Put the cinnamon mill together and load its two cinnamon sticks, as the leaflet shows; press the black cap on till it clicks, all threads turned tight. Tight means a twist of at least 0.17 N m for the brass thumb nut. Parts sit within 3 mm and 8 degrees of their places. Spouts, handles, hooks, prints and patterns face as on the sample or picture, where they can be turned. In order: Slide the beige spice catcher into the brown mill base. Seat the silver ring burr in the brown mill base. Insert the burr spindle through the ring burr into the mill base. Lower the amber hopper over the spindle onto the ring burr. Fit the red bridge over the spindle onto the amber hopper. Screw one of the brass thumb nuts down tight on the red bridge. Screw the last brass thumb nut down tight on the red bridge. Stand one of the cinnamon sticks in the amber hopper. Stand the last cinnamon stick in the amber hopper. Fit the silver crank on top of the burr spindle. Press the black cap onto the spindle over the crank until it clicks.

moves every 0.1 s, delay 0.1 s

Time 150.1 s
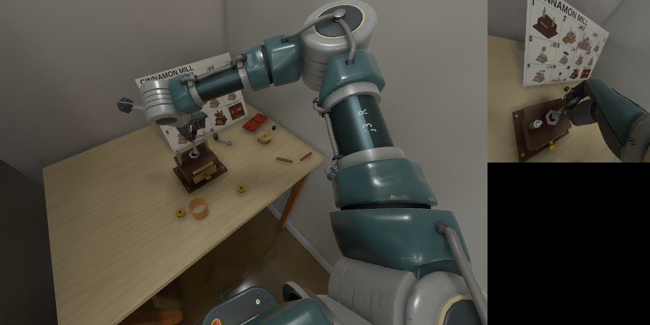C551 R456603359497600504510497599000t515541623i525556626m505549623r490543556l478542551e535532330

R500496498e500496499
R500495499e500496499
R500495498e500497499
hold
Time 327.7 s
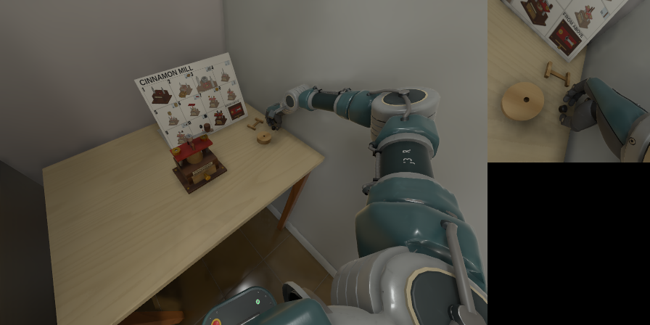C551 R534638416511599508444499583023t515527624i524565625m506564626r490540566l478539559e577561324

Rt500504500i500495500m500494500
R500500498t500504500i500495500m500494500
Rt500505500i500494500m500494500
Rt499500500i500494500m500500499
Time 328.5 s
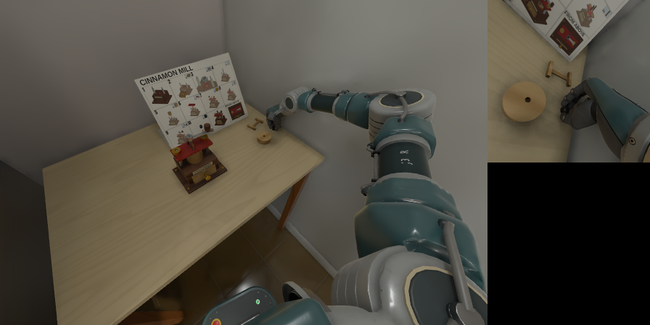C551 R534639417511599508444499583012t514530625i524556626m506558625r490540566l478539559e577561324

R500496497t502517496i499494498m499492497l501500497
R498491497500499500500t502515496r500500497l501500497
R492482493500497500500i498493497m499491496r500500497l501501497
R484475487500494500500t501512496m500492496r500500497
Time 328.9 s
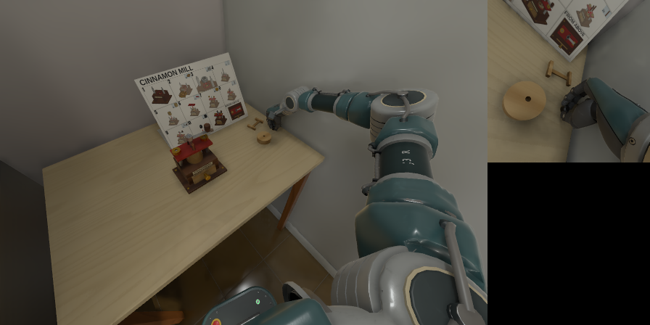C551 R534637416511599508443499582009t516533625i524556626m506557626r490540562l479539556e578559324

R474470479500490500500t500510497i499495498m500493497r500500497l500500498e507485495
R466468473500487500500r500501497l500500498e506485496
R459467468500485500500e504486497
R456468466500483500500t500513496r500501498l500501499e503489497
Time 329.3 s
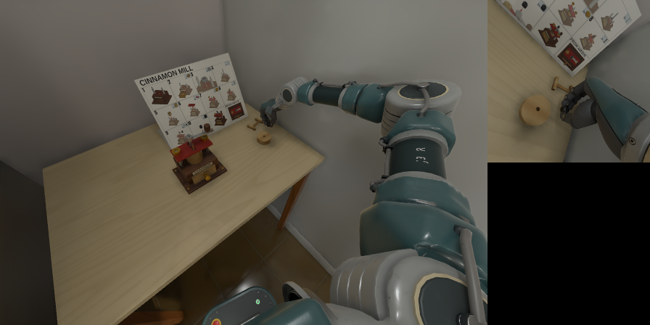C551 R522625408509599510432499573010t516532625i524556625m506556626r490540558l479540553e581553322

R456469465500482500500t500514496i498494498m499492497l500501499e500490499
R456469465499482500500t500515495m499492496r499501499e497491501
R455469464499482500500m500491496l500501499e494489502
R454468464499482500500r500501499
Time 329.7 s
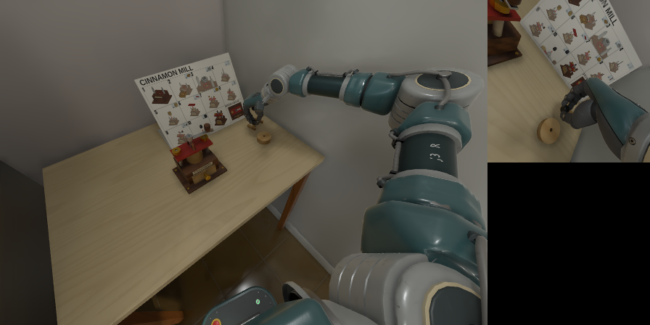C551 R507614396507599512417499556009t516532625i524556626m506556626r490541557l479541552e581550321

R455469465500482500500t500513496m500492496r500501499
R455468465500483500500t500512497i499495498m499493497r500502499
R455469465499483501500m499492496
R455468465499482501500t500513496e480488508
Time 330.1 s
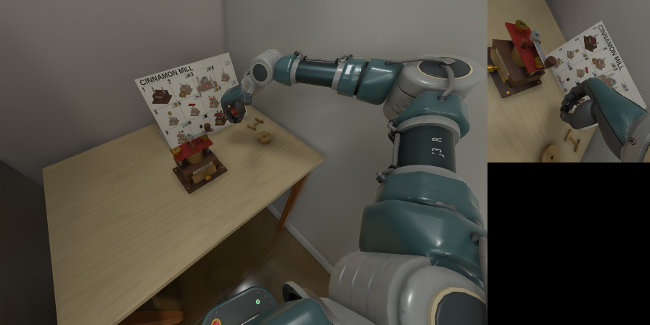C551 R489601382504599514406500534010t516532625i524556626m506556626r490543556l478542551e577545323

R456469465500482500500t499511497i499496499m500493497e477486508
R456469465500482500500e475487508
R457473466500483500500e474490508
R460478469500483500500e473493508
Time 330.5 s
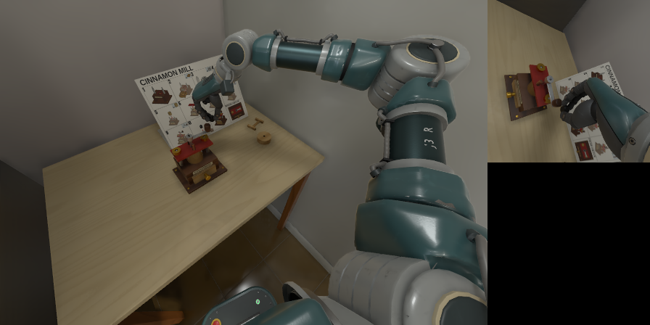C551 R469587366500599514400499506010t516532625i524556626m506556626r490543556l478542551e565538327

R468491475500485500500e478499507
R476504481499488501500
R486517488499492501500
R494521493500495500500t500512496i499495498m500492496
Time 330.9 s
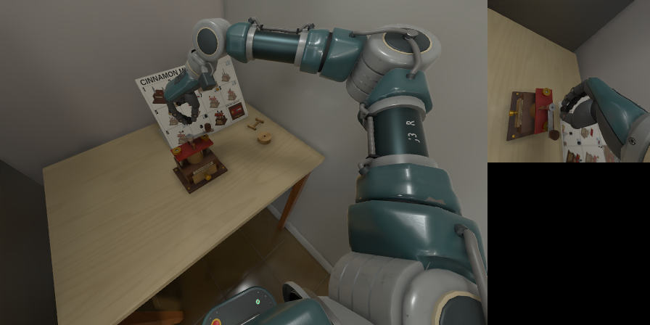C551 R457585357497599513401499487010t515532625i524556626m506556626r490543556l478542551e558539330

R499517497
R499509498t500513496
R499504498m499492496
R499503498
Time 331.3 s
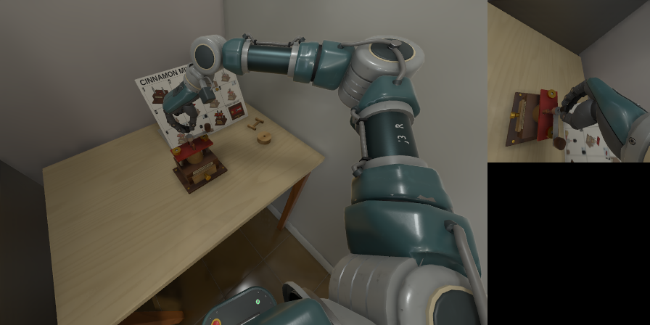C551 R456591356497599514401500484010t515531625i524556625m507556626r490543556l478542551e557542330

hold
hold
R500500499
hold
hold
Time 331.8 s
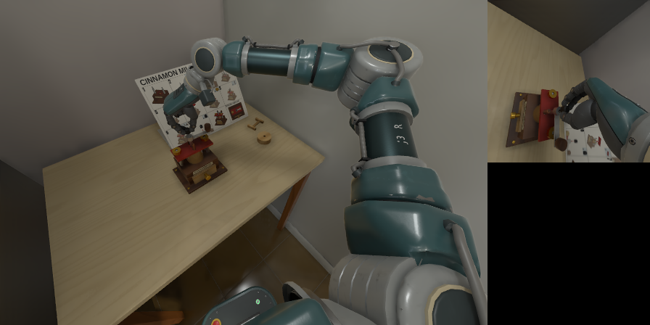C551 R456592356497599513401499484010t515532625i524556625m506556626r490543556l478542551e558542330

hold
R500500498502500500500
R500501498503500500500
R500502498
R499503499
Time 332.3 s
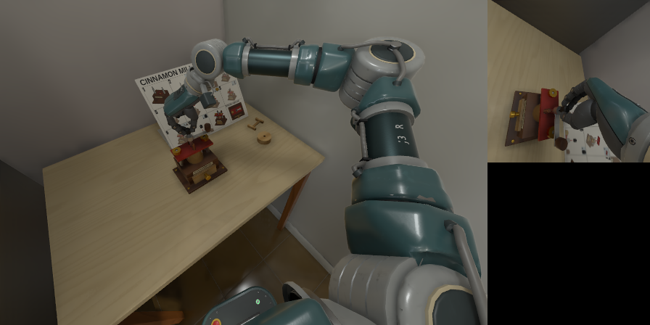C551 R456593356497599516401500484010t515532625i524556625m506556626r490543556l478542551e558542330

R499504499
R499504499
hold
hold
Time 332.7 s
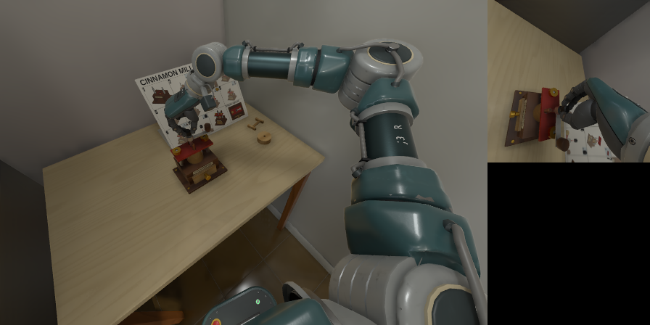C551 R456594356497599516401500484010t515532625i524556625m506556626r490543556l478542551e558543330

hold
R499500498t500520494i498493498m499488494r500499501
R499500497t501527490i498489496m499485492
R499501497t501527489m499485491
R499501498m499484491r500501499
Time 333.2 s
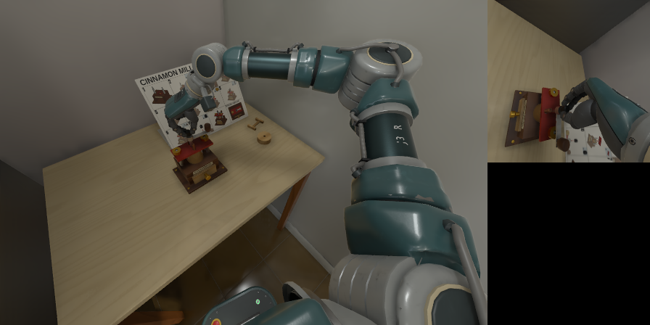C551 R456594356497599516401500484009t516532625i524556626m507556626r490543556l478542551e558543330

R499502499
R499504498e500500500
R500505498e500499500
R500506498t504530488m495482490
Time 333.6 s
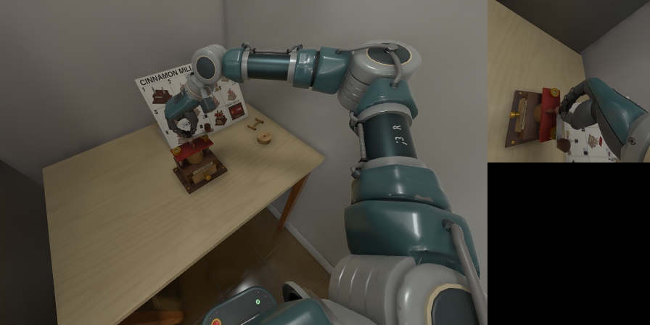C551 R456595356497599516401499484009t514532624i525555625m510557626r490543556l478541551e558542330

R500509499t504531487i497489495m495481489
R500511499
R500512499t505531488i497490496
R500513499
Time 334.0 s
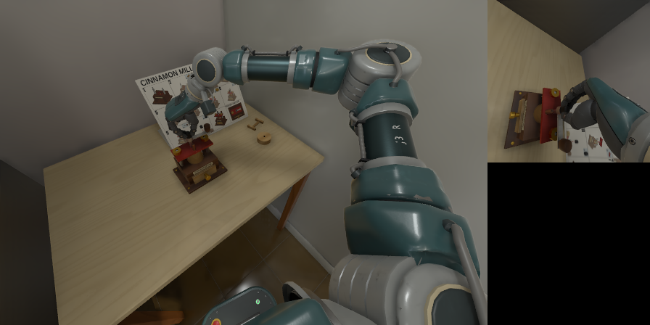C550 R455596357496599517401499484008t514532624i525554625m508556625r490543556l478541551e558543331

hold
Rt505532487i496488495m497485494
hold
hold
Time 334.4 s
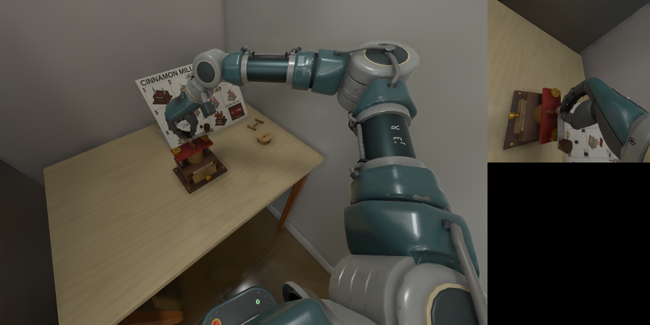C550 R455597357496599517401499484008t513532625i524553625m506555625r490543556l478541551e557544331

hold
R501506499t506528488i497489495m503488493
R501503499t505526490i497490496m503489494
R500499499t505523492i497491496m503489494
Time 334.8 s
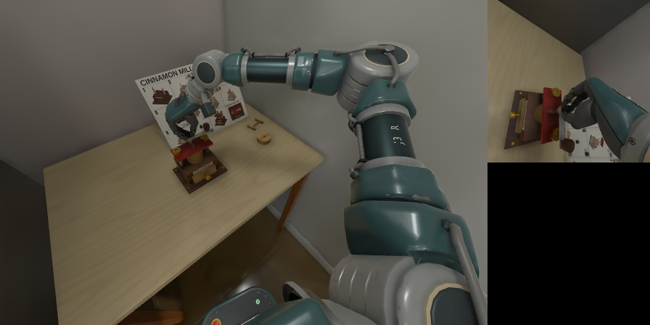C550 R455597357497599516401499484006t513533624i524555625m503554625r490543556l478541551e557544331

R500496498t503517495i498492497m502491496
R500494498
R500493498i497490496
R500493498t500512496i497492497m500492496
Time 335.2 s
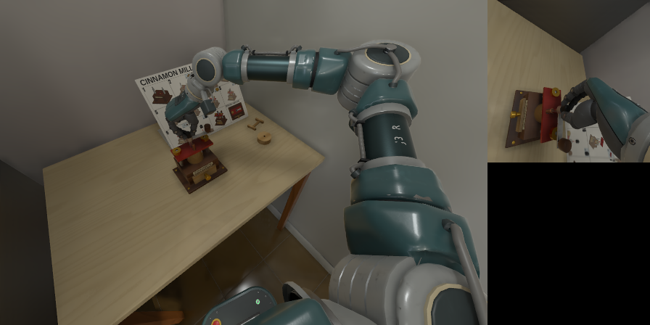C551 R456596356497599516401500484008t514533625i525556625m506555626r490543556l478541551e558543330

hold
hold
R499498499i498493497
hold
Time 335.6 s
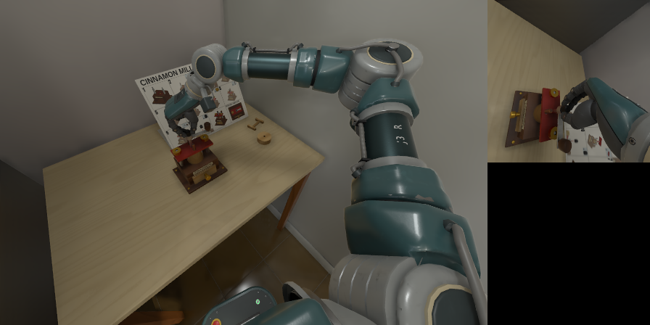C551 R456595356497599516401500484009t514532625i524556625m506555626r490543556l478541551e558543330

hold
hold
R500501498
R500503498
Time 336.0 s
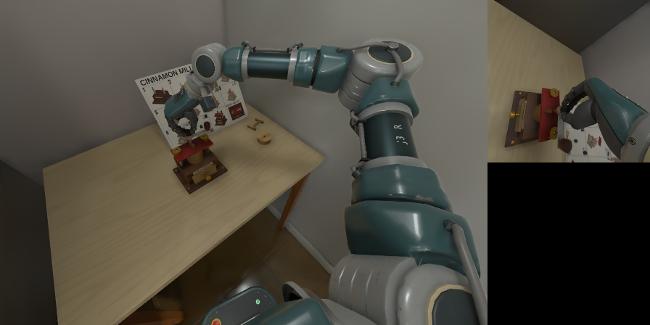C551 R456594356497599516401500484009t513531625i523556625m506555626r490543556l478541551e558543330

R500505498
R499504498
R499503498t500514496m500492496
Rt500515495i499492497m500492495
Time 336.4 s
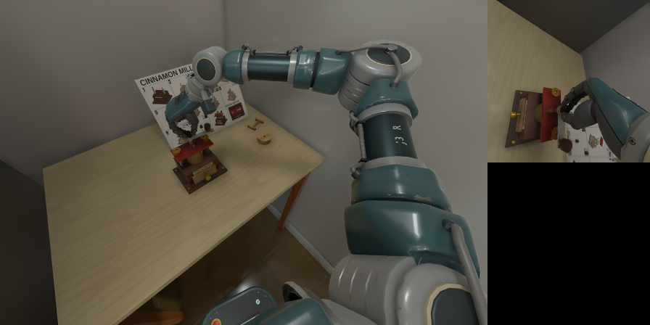C551 R456596356497599516401500484009t513531625i523556625m506555626r490543556l478541551e558543330

Rt500516495m500491495
R500498499t501517495i498492497
Rt501518495i497491497m499490495
Rt501517495
